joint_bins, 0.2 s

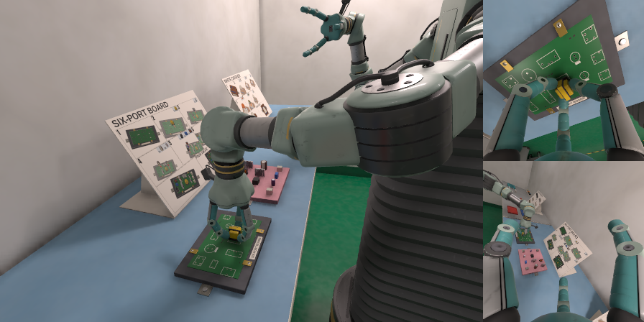R joints 39 34 7 130 120 -87 115, 445 -147 440, 43 90 -7, 90 -43 -6, 142, tips 0 -82 147, 71 41 147, -71 41 147. L joints 62 63 -75 88 -130 95 -87, 475 446 36, 0 0 -100, 12 -99 0, 23, tips 0 19 146, 17 -10 146, -17 -9 147. Torso joints 410. Base. Camera 242 839 420, 42 -80 -42, -90 -44 -6

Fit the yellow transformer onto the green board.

128 128 128 128 128 128 128 255 128 128 128 128 128 128 128 128 128 128 128 128 128 128 128 128 14 128 128 128 128 128 128 128 128 128 128 128 128 128
